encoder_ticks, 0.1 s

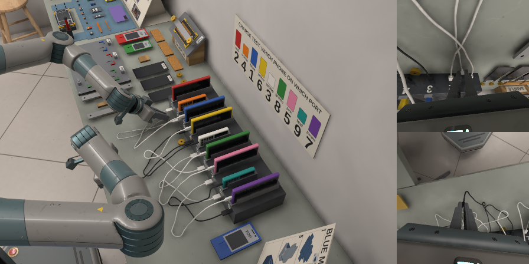R joints 87 29 -103 133 -114 90 -55, 475 -114 101, 25 -9 -97, 33 94 0, 7. L joints 66 36 -90 104 -155 79 -88, 719 206 31, 65 16 -75, -25 97 -2, 11. Torso joints 742. Base. Camera 435 -801 1122, 26 60 -75, 92 -40 0
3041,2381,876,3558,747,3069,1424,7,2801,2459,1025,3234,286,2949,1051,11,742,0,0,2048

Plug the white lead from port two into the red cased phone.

3041,2381,876,3558,747,3070,1425,0,2814,2521,1061,3313,318,2912,1062,0,742,0,0,2048
